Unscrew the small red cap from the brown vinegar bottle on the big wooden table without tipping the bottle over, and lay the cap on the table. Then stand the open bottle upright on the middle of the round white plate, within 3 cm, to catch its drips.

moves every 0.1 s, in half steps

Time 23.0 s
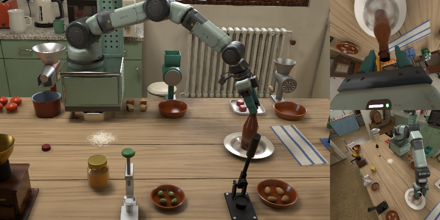C527 R590653557543589482538500593055e497568599

R484470506
R475446510
R469426514
R466412515
R465410514
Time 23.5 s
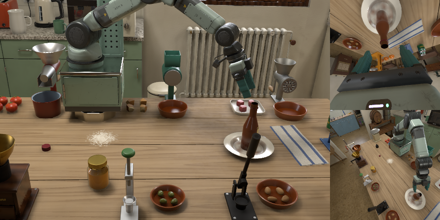C527 R583635561543589482538500593080e490553602

R471424510
R479440508
R487466505
R495484502
hold
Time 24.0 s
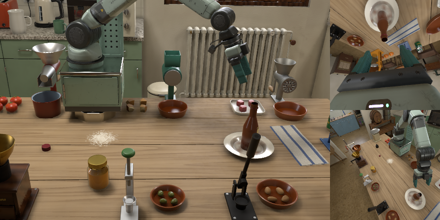C527 R578624562543589482538500593080e484544605

hold
hold
hold
hold
hold
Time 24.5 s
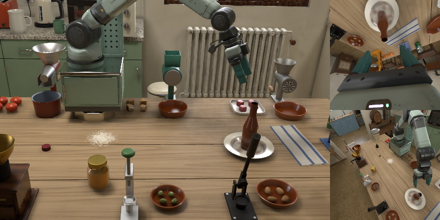C527 R579624562543589482538500593080e484544605

hold
hold
hold
hold
hold
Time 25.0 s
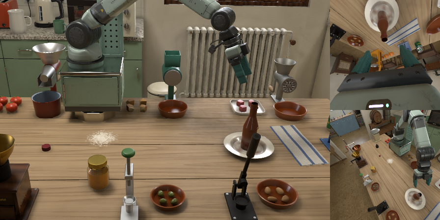C527 R579624562543589482538500593080e484544605

hold
hold
hold
hold
hold
